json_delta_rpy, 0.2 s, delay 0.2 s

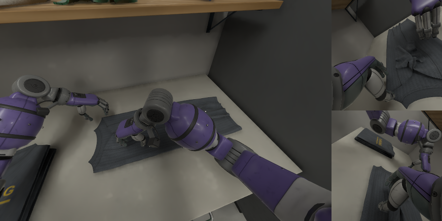R 367 96 890, 0 -1 -100, 17 99 -1, 51, tips 15 14 125, 21 80 126, 4 80 126, -13 80 122. L 525 275 883, 0 0 -100, -50 87 0, 51, tips 15 -14 124, 21 -80 125, 4 -80 125, -13 -81 122. Base. Head -6 49. Camera 172 -8 1286, 66 -6 -75, -10 -100 0

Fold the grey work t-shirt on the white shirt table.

{"right": {"position": {"x": -7.9, "y": 27.0, "z": -8.5}, "rotation": {"roll": 0.3, "pitch": 0.2, "yaw": 4.7}, "grip": 0.54}, "left": {"position": {"x": 3.8, "y": -2.7, "z": -6.5}, "rotation": {"roll": 0.0, "pitch": 0.1, "yaw": -4.1}}}
